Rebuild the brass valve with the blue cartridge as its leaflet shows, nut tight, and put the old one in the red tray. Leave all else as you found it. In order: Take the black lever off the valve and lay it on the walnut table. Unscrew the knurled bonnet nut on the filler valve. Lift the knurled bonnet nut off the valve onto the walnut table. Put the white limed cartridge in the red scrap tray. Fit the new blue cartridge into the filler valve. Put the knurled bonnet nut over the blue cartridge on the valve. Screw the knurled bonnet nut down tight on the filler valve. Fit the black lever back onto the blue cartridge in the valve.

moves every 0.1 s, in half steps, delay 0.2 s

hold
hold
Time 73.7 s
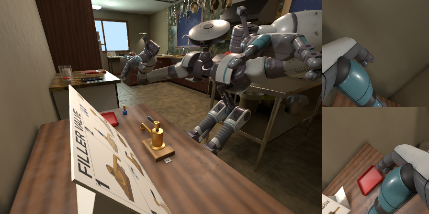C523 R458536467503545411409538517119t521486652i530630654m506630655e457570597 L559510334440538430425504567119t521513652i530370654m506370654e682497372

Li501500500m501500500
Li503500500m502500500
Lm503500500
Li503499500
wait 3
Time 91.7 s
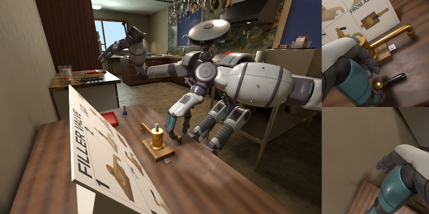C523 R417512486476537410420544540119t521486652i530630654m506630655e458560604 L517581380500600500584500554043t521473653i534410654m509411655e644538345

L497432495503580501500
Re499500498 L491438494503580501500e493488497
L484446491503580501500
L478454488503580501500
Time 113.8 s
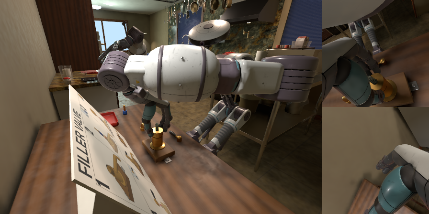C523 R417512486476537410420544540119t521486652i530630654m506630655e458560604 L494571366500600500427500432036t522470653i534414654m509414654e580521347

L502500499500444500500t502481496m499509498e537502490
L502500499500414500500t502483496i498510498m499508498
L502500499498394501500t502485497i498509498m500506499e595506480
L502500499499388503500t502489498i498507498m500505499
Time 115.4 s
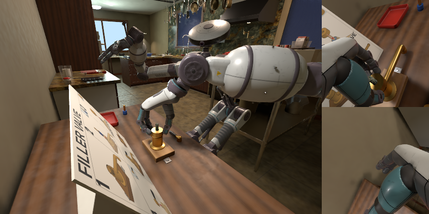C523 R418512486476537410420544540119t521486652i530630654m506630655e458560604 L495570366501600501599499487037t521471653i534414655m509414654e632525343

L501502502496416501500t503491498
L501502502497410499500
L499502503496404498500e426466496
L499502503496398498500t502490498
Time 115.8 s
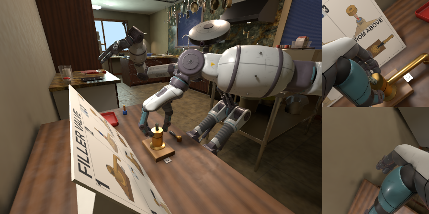C523 R418512486476537410420544540119t521486652i530630654m506630655e458560604 L495570366500600501590500543037t521471653i534414655m509414654e630525343

L499502503495392496500t502488498i499508499m500505499e383454505
L498502501497388495500t502487497i499508498m500506498
L498500501497394495500t501490499i499506499m500504499e377462517
L498500501497418495500t500497500i499502500m500501500
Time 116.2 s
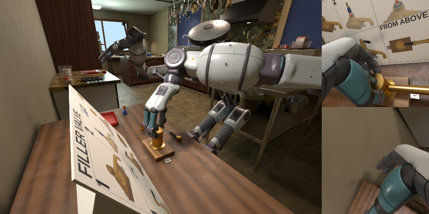C523 R417512486476537411420544540119t521486652i530630654m506630655e458560604 L495570366498600501541499591037t522471653i534414655m509414654e613518343

L499500503497450495500t500501500i500499500m500499500
L501500502498488497500i500499500
L501502502499522498500t501501500i500499500m500499500
L501502502502562499500t501501500i500499500m500499500e558510490
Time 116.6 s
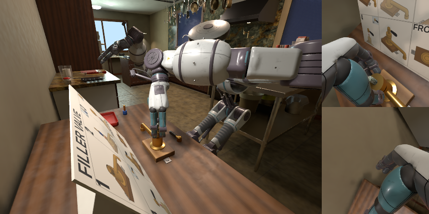C523 R417512486476537411420544540119t521486652i530630654m506630655e458560604 L494570366499600500485499599038t521472653i534413655m509413655e595513345

L502502499502592499500t500503500i500497500m500497500
L502500499501608502500t500505500i500493500m500495500e618532487
L504500499501610502500t500504500i500495500
L503500498502606503500t500502500
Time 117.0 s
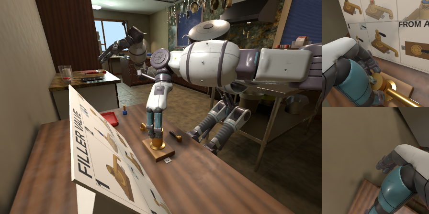C523 R417512486476537410420544540119t521486652i530630654m506630655e458560604 L494570366501600500520500598042t522473653i534411655m509411655e604516344

L502500499504602502500e598540500
L501502497504594502500
L502498499505588504500
L501500497505584504500e538520503
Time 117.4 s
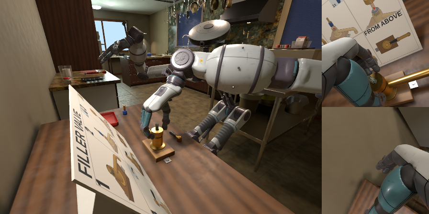C523 R418512486476537410420544540119t521486652i530630654m506630655e458560604 L495570366502600499581499558050t522477653i534406655m509407655e625523343

L501500497504582502500
L499500498504580502500
L499500498504580502500
L499500498503580501500e472496497
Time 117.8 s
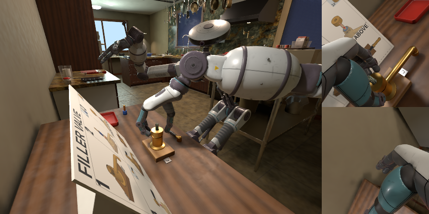C523 R418512486476537410420544540119t521486652i530630654m506630655e458560604 L495570366501600499600499502050t522477653i534406655m509406655e632527343

L499500498503582501500
L499498498502586499500
L498500501503594498500
L497500499503602498500e402494497
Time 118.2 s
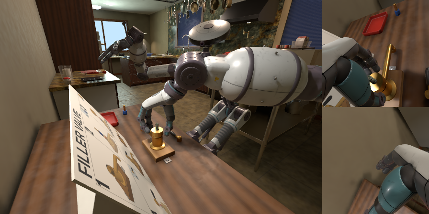C523 R418512486476537411420544540119t521486652i530630654m506630655e458560604 L495570366499600499586500448050t522477653i534406655m509406655e627527342

L497500499503606498500
L497498499501610497500e382488506
L497500502501612497500
L497498502499612496500t500497500i500505499m501503500e382486518
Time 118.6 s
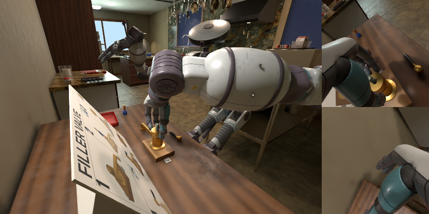C523 R417512486475537411420544540119t521486652i530630654m506630655e458560604 L495570365499600500533500406050t522477653i534406655m509406655e610527342

L497500502499612496500t500495500i500507499m501505500
L497498502498602497500t500495500m500505500e409482522
L499500503498574497500t500496500i500504500m500505500e439476516
L501498502498538497500t500496500i499499500m500504500e468466514
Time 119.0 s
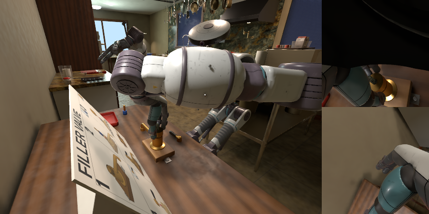C523 R417512486475537411420544540119t521486652i530630654m506630655e458560604 L494570366498600501457500410045t522475653i534410654m509409655e589525344

L500498500498502497500t500491498i499505499m500505498e497470507
L502500499499466498500t501477494i498512497m499510496e518482498
L502500499499428498500
L502498499500402500500t502482496i499509498m500507498
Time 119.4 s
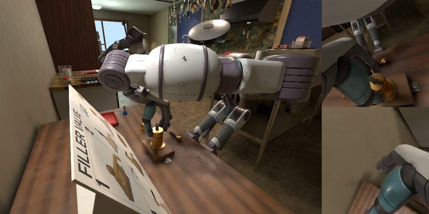C523 R417512487476537410420544540119t521486652i530630654m506630655e458560604 L494570366500600500431500428039t522472653i534412654m509413655e581520347

L503498501500390500500t503481495i499509498m500508497
L504500499501388502500t503480495i499510498m500509497
L503500501499388503500t503476494i498513498m500511497e618512487
L503500501499388503500
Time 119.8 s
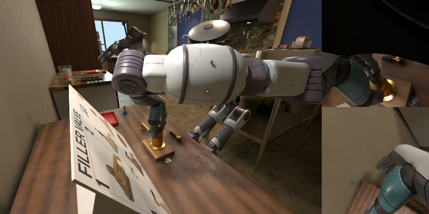C523 R417512486476537410420544540119t521486652i530630654m506630655e458560604 L494570366501600499484499401036t521470653i534413654m509414654e595522344

L504500502499392503500t503477494i498512497e616510498
L503502501501398504500t503479495i499510497m499509497
L503502501501406504500t504483496i499508498m499508498e585504506
L501502502499412503500t504485497i499507499m500506499
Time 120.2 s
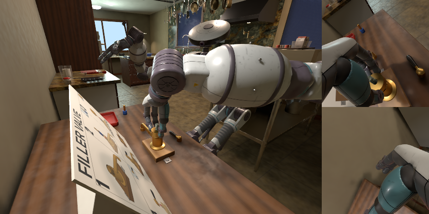C523 R418512487476537410420544540119t521486652i530630654m506630655e458560604 L494570366502600499558498418036t520470653i534414655m509414654e616524342

L501502502499418503500t504486497i499507499
L501502502499420503500
L501502502498422501500t503487498i499506499e524514501
L502502503497422499500m499505499e503520498
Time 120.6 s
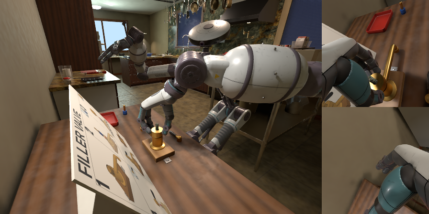C523 R418512487476537410420544540119t521486652i530630654m506630655e458560604 L495570366501600500595499467036t521471653i534414654m509414654e630525343

L499504503497420499500t503488498
L499504503497418499500t503490498i499506499e472506494
L499502503497412499500i499505499m500504499
L499502503497406499500t502491498
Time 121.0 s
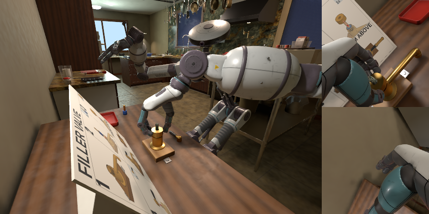C523 R418512486476537411420544540119t521486652i530630654m506630655e458560604 L495570366500600501598500522036t521471653i534414655m508414655e632527343

L499502503497400499500e412470498
L498502501496394498500
L498500501496390498500t502489498i499506499m500505498e376462508
L497500502497388495500t502487497i499507498m500506498
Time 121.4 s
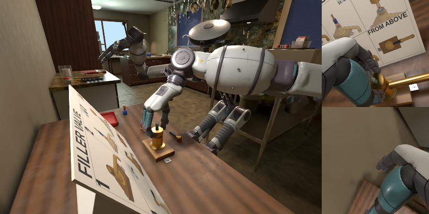C523 R418512486476537411420544540119t521486652i530630654m506630655e458560604 L495570366499600501565500576037t522471653i534413655m508414655e620525342

L498500501497404495500t502486497e388468516
L498500501497434495500e423462518
L500496500496462498500t502484497i499508499m500507498
L500490500t502483497e481478508
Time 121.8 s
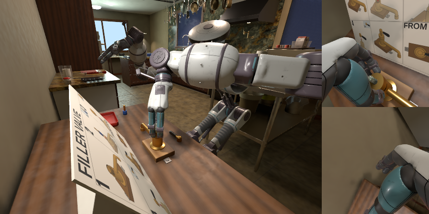C523 R417512486475537411420544540119t521486652i530630654m506630655e458560604 L494570366499600501497499600036t522471653i534414654m508414654e598519344

L500490500t501483496i499509498
Lt501486497i499508498m500506498
Lt501489498i499507499m500505499
Lt500492498i499505499m500503499
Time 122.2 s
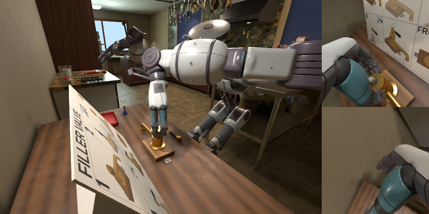C523 R417512486476537410420544540119t521486652i530630654m506630655e458560604 L494569366499600500480500598036t522470653i534413655m508414654e593514345

L500498500
Lt500493499i499505499
Li499504499
L500498500t501491499i499505499
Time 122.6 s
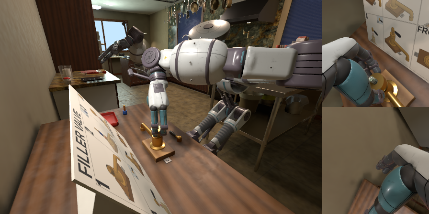C523 R417512486476537410420544540119t521486652i530630654m506630655e458560604 L494569366500600500481500598037t522471653i534413655m508414655e593514345

Lt501490498
hold
Lt501491498
hold
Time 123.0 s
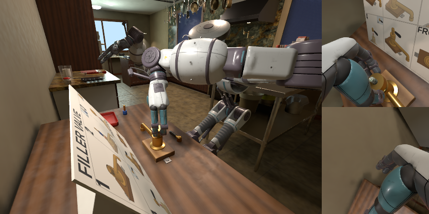C523 R417512486476537410420544540119t521486652i530630654m506630655e458560604 L494568366500600500481500598037t522471653i534413655m508414654e593514345

L500494500
L500472500
L500448500
L500438500500506500500t501490498i499506499m500504499
L502446499502514499500t501488498m500505499
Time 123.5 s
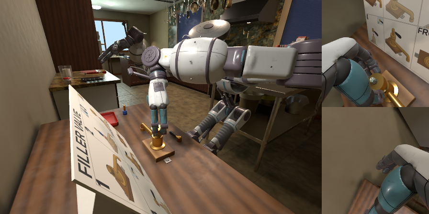C523 R417512486476537411420544540119t521486652i530630654m506630655e458560604 L494567366500600500481500598037t522471653i534413655m508414654e593513345

L512462485502528499500t501487497i499507498m500506498e541490497
L523476466500540500500t501486497e573504490
L541488439500548500500t501487497e607526484
L555498420501554502500e634544485
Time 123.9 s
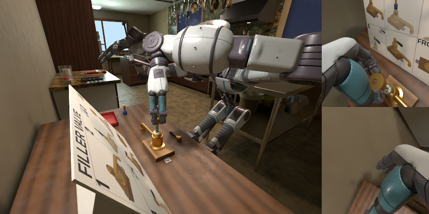C523 R417512487476537410420544540119t521486652i530630654m506630655e458560604 L495556366500600500491500600037t522471653i534413655m508414655e597510346

L560506410502558503500t501486497i499508498
L560516413501562502500t501485496m500506498e646578497
L551538425501568502500m500507498
L539568443501572502500
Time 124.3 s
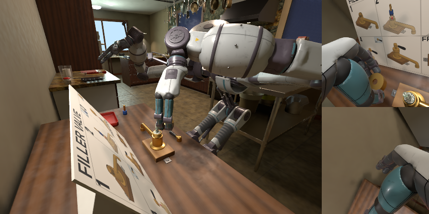C523 R418512486476537410420544540119t521486652i530630654m506630655e458560604 L504555351501600500527500596036t522470653i534414654m508414654e621517343

L524592467501570502500t501483496i499509498
L510604486502566503500t501482496i499510498m500508498
L503606498502560503500t501481496
L502600499502554503500t502481496i498510498m500509497
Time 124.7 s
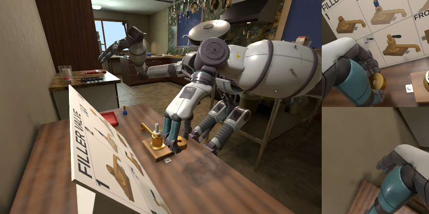C523 R418512486476537410420544540119t521486652i530630654m506630655e458560604 L512566339501600500569499573036t521470652i534414654m508414654e644531345

L503576501501534502500t502482496
L503550501t501487497i499507498m500506498
L501522502t500496499i500503499m500502499
L500508500501500502500t500501500i501500500m500499500
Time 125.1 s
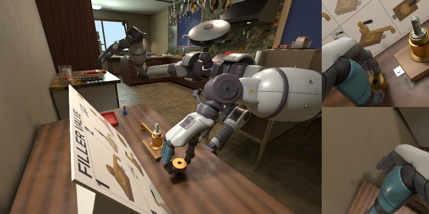C523 R417512486476537410420544540119t521486652i530630654m506630655e458560604 L513585339501600500590499544036t521470653i534414654m509414655e651537347

L498502501i500499500
Li500499500m500499500
Lt500500499i500498500m500499500
Lt500502500i500496500m500496500
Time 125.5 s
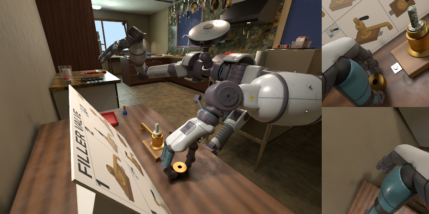C523 R418512486476537410420544540119t521486652i530630654m506630655e458560604 L513588339500600500590500543039t521472653i535413654m508413654e652538347

Lt500504500i500496500m500495500
Li500498500
Lt500502500
hold
Lt500499500
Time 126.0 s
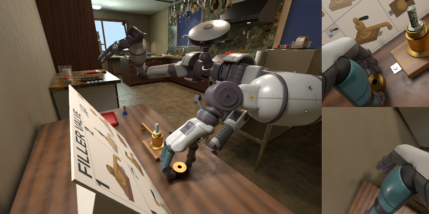C523 R417512486476537410420544540119t521486652i530630654m506630655e458560604 L513588339500600500590500543047t521475653i535409654m509408654e652538347

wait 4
L500502500m500500501
hold
hold
L500470500498508501500
L500436500495514503500t501500501i499501501m500502500
L498412504492520506500t501496500i499504500m501506499
L496414512489524505500t501493500i499508500m501509499
L494416516487530506500t500490500i500510500m500511500
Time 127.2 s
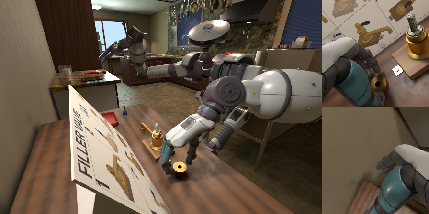C523 R417512486476537410420544540119t521486652i530630654m506630655e458560604 L512582339499600498592502539046t521475653i534409654m509408655e653537348

L489418519486532507500t500490500i500510500m500505500
L484428527486534507500t500492500i500505500m500505500e492484498
L478442536486534507500t500498500i500504500m500504500e486484497
L475462545486534507500t500501500i500501500m500501500e483488497
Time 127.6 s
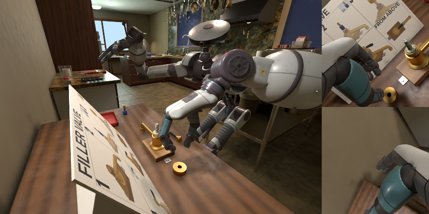C523 R417512486476537410420544540119t521486652i530630654m506630655e458560604 L511565342493599489598509520026t521466653i534419655m509419655e653536348

L471478550487534506500t500498499i500503499m500502499e482492498
L465490556486534507500t499500500i500501500m500501500e479492494
L463496560486534507500t500499500m500501500e477490494
L463504563486534507500t500497500i500502500m500502500e477490494
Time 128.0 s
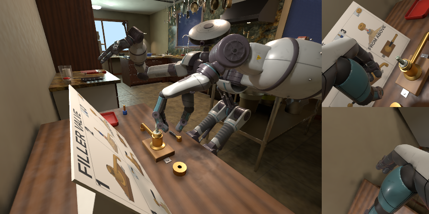C523 R418512487476537410420544540119t521486652i530630654m506630655e458560605 L506556350485597481599514494021t522463653i534423654m509421654e650533347

L465506559488532508500t501492498i499504499m500504498
L473522547490530507500t500501500i500499500m500501500
L482538531490524507500t500502501m500499501
L493552514492518506500m500498501
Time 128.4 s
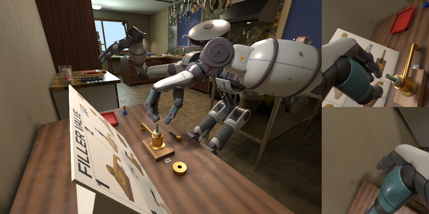C523 R417512486476537411420544540119t521486652i530630654m506630655e458560604 L498556362475594476594517470015t522459652i534425654m509424654e645531345

L501554504495514503500
L503536501498510501500
hold
hold
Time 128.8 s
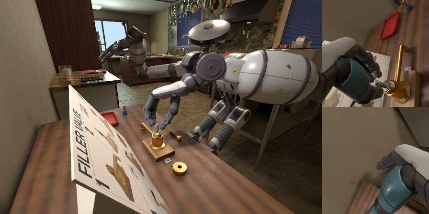C523 R417512486476537410420544540119t521486652i530630654m506630655e458560604 L495565366469591474588517456018t521462653i534423655m509423654e645533345

L500500500t500497500i500501500m500502500
Lt500494500i500505500m500505500
Lt500494500
Lt500495500i500505500m500505500
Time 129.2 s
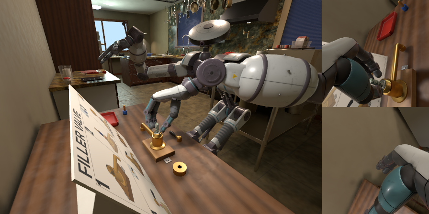C523 R417512486476537410420544540119t521486652i530630654m506630655e458560604 L495566366468591474587517454018t522461653i534423655m509423654e645533345

Lt500495500i500505500m500505500
Lt500495500i500505500m500505500
Lt500500499i500505500m500500499
Lt500498499i500502500m500502499
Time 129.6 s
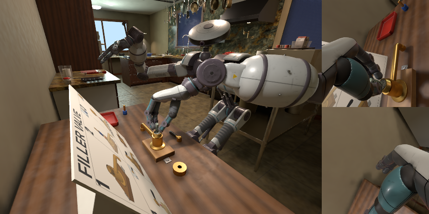C523 R417512486476537410420544540119t521486652i530630654m506630655e458560604 L496566366468591475587517454006t522455654i534429655m509429655e645534345

Lt500493498i499501499m499504498
Lt501489497i499502498m499506498
Lm499505498
Lt500492498
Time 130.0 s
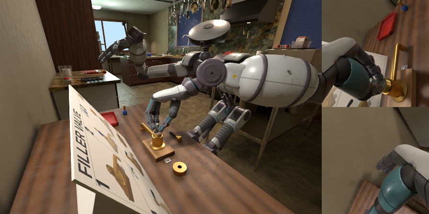C523 R417512486476537410420544540119t521486652i530630654m506630655e458560604 L496566366468591475587517454003t522455653i534432655m509430655e645534345

Li499503499
hold
hold
L498478501
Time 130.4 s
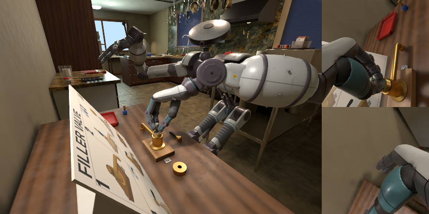C523 R418512486476537410420544540119t521486652i530630654m506630655e458560604 L496566366468591475587517454001t522453653i534431654m508431654e645534345

L498458501
L498446501t500492497
L496450501t501491497i499504499
L477460515500504500500t501492498e471478495
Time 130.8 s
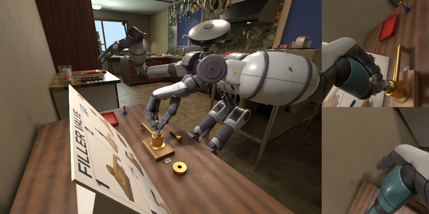C523 R418512486476537410420544540119t521486652i530630654m506630655e458560604 L496563367468591475587518454001t522453653i533431654m508431654e645533345

L454476535502510499500t500493498
L428492555501514497500
L415504564502516496500
L409510570502518496500e394470491
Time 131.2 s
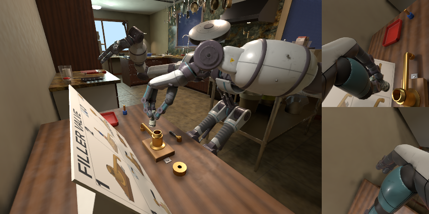C523 R418512486476537411420544540119t521486652i530630654m506630655e458560604 L491554370468592476586518451000t522452653i533431655m508432654e639529344

L411510569502518496500e388470497
L411508569501518497500e388474502
L409508570501518497500t501491497m500504498e391482505
L409510570501518497500t501490497i499505498e390486511
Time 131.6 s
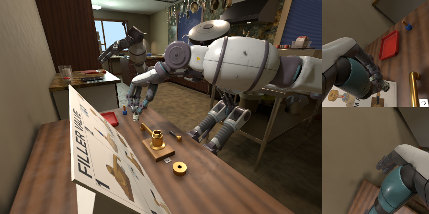C523 R417512486476537411420544540119t521486652i530630654m506630655e458560604 L473556383468593481580515442000t521452653i533431655m508432654e617523342

L409510570502518496500t501492497e387486517
L411508568502518496500t501493498i499504499m500503499e392490521
L411508569502518499500t501492498e391494527
L411510569502518499500t501491497i499505498m500504498e391502531
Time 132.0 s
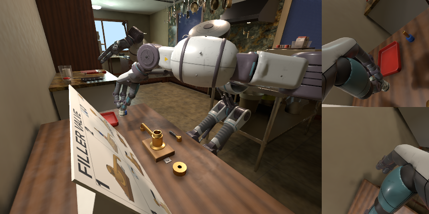C523 R417512486475537411420544540119t521486652i530630654m506630655e458560604 L455558398469594486572513432000t522451653i533431654m508432654e593519344

L411508568502518499500t501490497e390504537
L413516567502518496500i499506498m500505498e389514542
L416524565502518496500e396516545
L440552547502512499500e427528531
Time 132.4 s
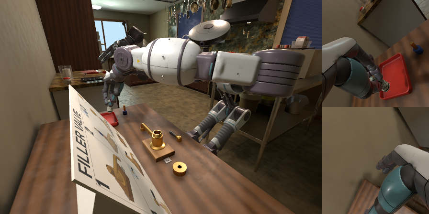C523 R418512486476538411420544540119t521486652i530630654m506630655e458560604 L437560412470595491563513424000t522451653i534431654m509432654e571519350

L468568524e466532513
L492554506e491524501
hold
hold
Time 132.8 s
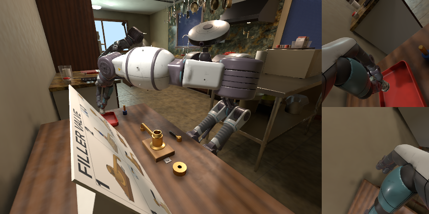C523 R417512487476537411420544540119t521486652i530630654m506630655e458560604 L424569422472596495557512418000t522451653i534431655m509432654e555524357

L500500500t500493498i499504499m500503499
hold
hold
hold
